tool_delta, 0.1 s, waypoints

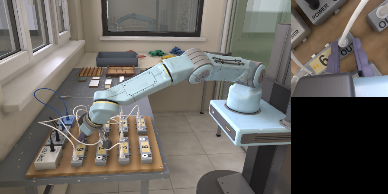R -224 450 715, -54 81 22, 37 -1 93, 21. Camera 500, 1 37 93, 100 -2 0

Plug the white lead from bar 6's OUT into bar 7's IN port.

R501498497500499500500
